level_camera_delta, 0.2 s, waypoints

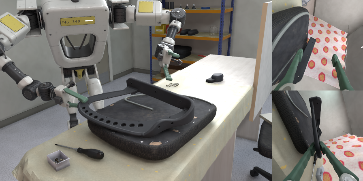R -249 458 1111, 85 6 -52, -7 -97 -22, 12. L 167 353 1281, 12 11 -99, 26 -96 -7, 110. Camera 580, -1 34 94, 100 4 0

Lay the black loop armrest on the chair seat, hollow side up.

R501516503491500502488 L534513537514501492500
